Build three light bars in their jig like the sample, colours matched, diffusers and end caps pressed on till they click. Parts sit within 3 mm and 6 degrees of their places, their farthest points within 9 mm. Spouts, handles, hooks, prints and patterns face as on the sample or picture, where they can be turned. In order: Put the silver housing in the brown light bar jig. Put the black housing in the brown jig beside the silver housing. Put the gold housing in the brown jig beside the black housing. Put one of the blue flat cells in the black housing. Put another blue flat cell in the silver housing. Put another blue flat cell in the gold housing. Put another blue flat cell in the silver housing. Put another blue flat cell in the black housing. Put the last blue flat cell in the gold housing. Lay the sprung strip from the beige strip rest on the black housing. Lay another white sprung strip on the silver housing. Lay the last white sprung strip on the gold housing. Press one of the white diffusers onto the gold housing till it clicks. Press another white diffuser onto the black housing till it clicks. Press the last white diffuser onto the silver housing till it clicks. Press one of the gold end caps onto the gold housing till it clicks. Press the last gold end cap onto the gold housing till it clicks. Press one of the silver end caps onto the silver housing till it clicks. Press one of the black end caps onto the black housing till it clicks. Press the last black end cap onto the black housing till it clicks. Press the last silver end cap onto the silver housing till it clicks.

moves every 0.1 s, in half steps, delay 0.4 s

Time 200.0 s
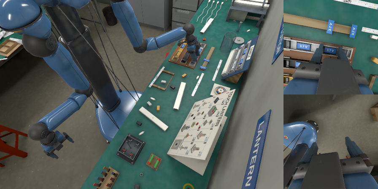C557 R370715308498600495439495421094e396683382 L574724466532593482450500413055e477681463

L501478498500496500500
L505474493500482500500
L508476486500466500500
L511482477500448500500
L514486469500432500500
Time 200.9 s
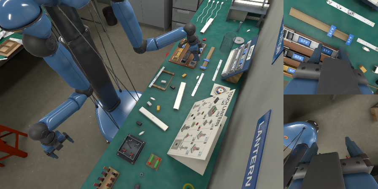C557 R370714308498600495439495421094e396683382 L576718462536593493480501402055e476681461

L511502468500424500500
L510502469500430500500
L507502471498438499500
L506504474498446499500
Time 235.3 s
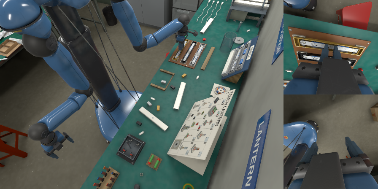C557 R370714308498600495439495421094e396683382 L549721493500600500551500586018e476681466

L453498385501578496500
L453500385501580498500
L453500385500580500500
L453500385499580502500
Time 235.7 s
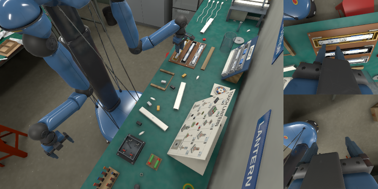C557 R370714308498600495439495421094e396683382 L544715480503600500575498567033e469683462

L452502382499580502500
L452502382500580500500
L452500382500582500500
L452500382500582500500
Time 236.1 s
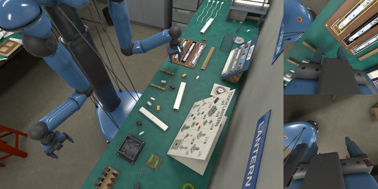C557 R370714308498600495439495421094e396683382 L532715451505600500600495505047e456683460

L453500383500580500500
L453502383500580500500
L452502380499580502500
L452500380499580502500
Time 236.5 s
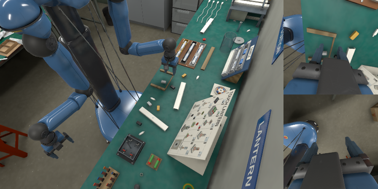C557 R370714308498600495439495421094e396683382 L521715426504600499584496446047e453683463

L452500382500580500500
L452500382502580501500
L452500382503580503500
L453500385503580503500
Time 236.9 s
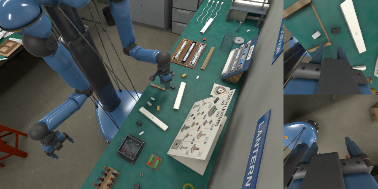C557 R370714308498600495439495421094e396683382 L512715403503600498545497411047e460683460

L455502390502576501500
L460510400502568501500
L468522417499556502500
L480530443499538502500
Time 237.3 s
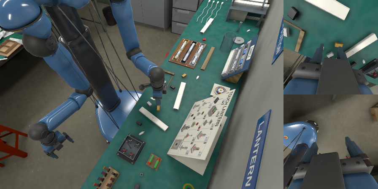C557 R370714308498600495439495421094e396683382 L500715375501600499478500403047e467682446

L489532472497518501500
L497522492498506499500
L501510498
hold
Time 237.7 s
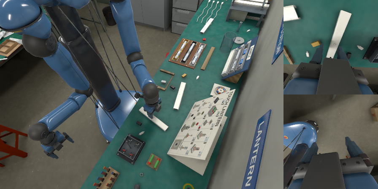C557 R370715308498600495439495421094e396683382 L492718356500600501438501421047e469678430

hold
hold
L500508500
L499516502
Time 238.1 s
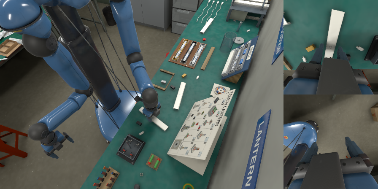C557 R370714308498600495439495421094e396683382 L491723353500600500432500427047e469677428

L499520502
L502518501500500500477
L502512501
L500504500
hold
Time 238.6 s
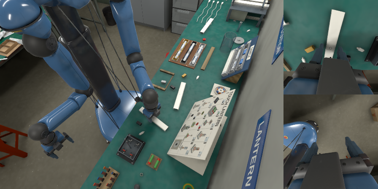C557 R370715308498600495439495421094e396683382 L491725353500600500432500427047e469677429

hold
hold
L500498500
L500486500500500500490
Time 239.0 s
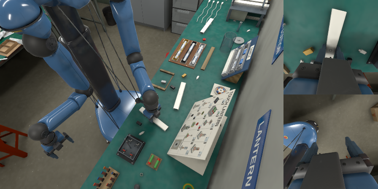C557 R370715308498600495439495421094e396683382 L491727353500600500432500427032e469677429

L499472502
L502456507500502500500
L509446516500504500500
L519452544500512500500
L530468576500522500500
L541484598498526499500
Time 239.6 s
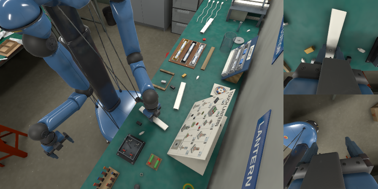C557 R370715308498600495439495421094e396683382 L491724353500600500432500427032e469677429

L546494606495528496500
L547498611496530494500
L547500611498532495500
L545500610500532496500
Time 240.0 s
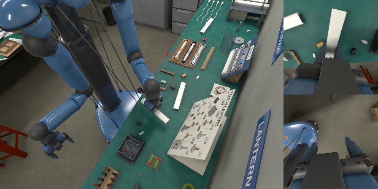C557 R370715308498600495439495421094e396683382 L495715362500600499425500434032e469679435

L546502613502530494500
L546502613502530494500
L549500611504530495500
L549500611506530496500
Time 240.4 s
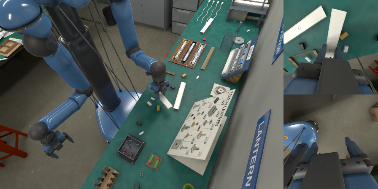C557 R370714308498600495439495421094e396683382 L506714386502600495412500452032e464683453

L548502613506530496500
L546502613506530496500
L546500613506532496500
L548500613508532497500
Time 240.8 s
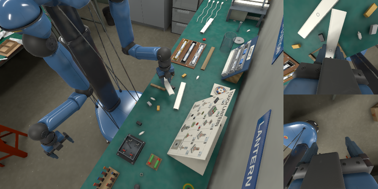C557 R370714308498600495439495421094e396683382 L516714411504600495404503474032e457683463

L548500613507530498500
L548502613507530498500
L548502613507530498500
L548500613506530500500
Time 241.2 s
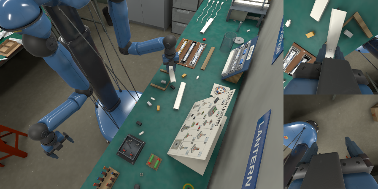C557 R370714308498600495439495421094e396683382 L526714435506600497400505497032e452683463

L548500613506530500500
L545502610506530502500
L542506602503528503500
L535514587502524507500
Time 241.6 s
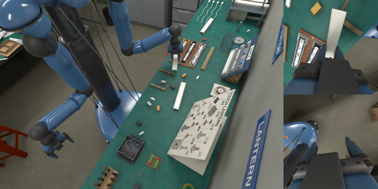C557 R370715308498600495439495421094e396683382 L536714460506600499402506520032e457683460

L527522569501518509500
L517526539500510504500
L508524514
L501514503500502500500
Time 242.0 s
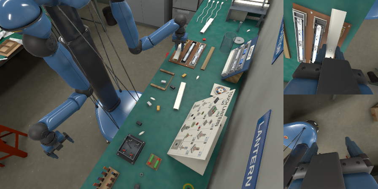C557 R370714308498600495439495421094e396683382 L545714483504600500409504541032e470682463

hold
L500500500
hold
hold
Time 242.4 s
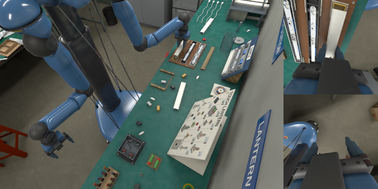C557 R370714308498600495439495421094e396683382 L549720493500600500413500549032e476681466

L500506500
L500512500
L498512499
L500510500
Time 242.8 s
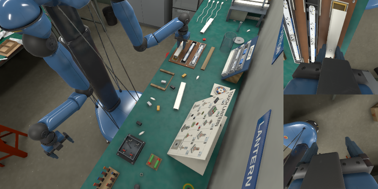C557 R370714308498600495439495421094e396683382 L549720493500600500413500550032e476681466

L500508500
L500508500
L498510499
L498516499
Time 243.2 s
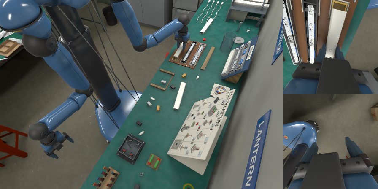C557 R370714308498600495439495421094e396683382 L549723493500600500413500550032e476681466

L496522499
L496526499
L496528499
hold
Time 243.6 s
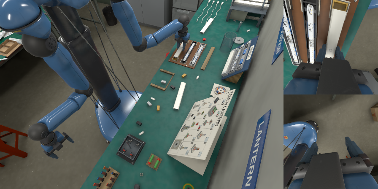C557 R370715308498600495439495421094e396683382 L549723493500600500413500550032e476681466

hold
hold
L498518499
L498512499
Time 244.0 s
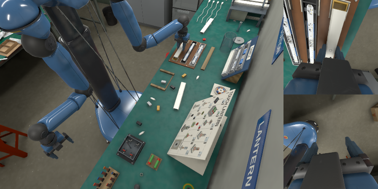C557 R370715308498600495439495421094e396682382 L549724493501600500413501550032e476681466

L500506500
L500500500
L500496500
L500492500
L500492500
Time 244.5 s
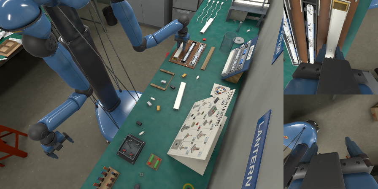C557 R370715308498600495439495421094e396683382 L549724493500600500413500550032e475681466

L500494500
hold
hold
R513500499500490500500 L500502500
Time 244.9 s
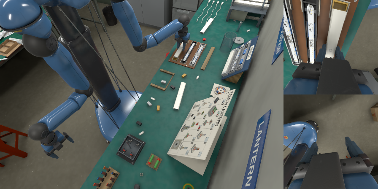C557 R370714308498600495439495421094e396683382 L549723493500600500413500550032e476681466

R532500495500476500500 L500506500500500500516
R561500492500456500500 L500506500
R586500489499438502500
R598500487499430502500
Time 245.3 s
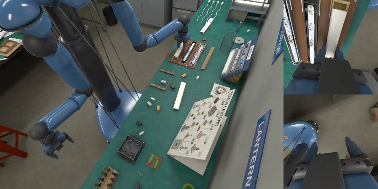C557 R370714308498600495440495420094e396683382 L549723493500600500413500550032e476681466

R595500488500430500500
R570500491500448500500
R543500493501468498500
R521500495501484498500
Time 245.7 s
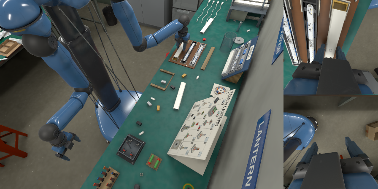C557 R385714306499600495474494404094e395682384 L549724493500600500413500550046e476681466

L500498500
L500488500
L504476500
L521470502500502500500
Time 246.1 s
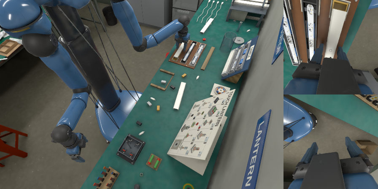C557 R398715305500600495506495400094e393683383 L549724493500600500413500550048e476681466

L545472505500504500500
L578478509500508500500
L601484512500510500500
L603488510500510500500
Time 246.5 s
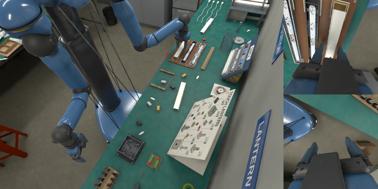C557 R399715304500600495508495400094e393683382 L550720493500600500413500550048e476681466

L593490510500508500500
L565492508501506498500
L539494505501504498500
L517498500
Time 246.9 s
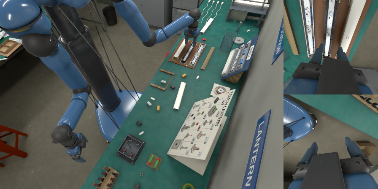C557 R399715304501600495508495400094e393683382 L565716494500600500416500554048e491677470

hold
hold
hold
B500503501
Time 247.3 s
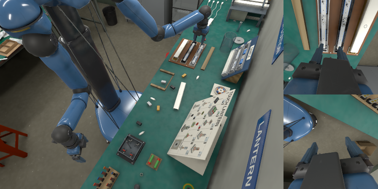C557 R399715304500600495508495400094e393683382 L580714496500600500419500559048e505670474

B499511505
B498522511
B497533517
B497541521
B496546523
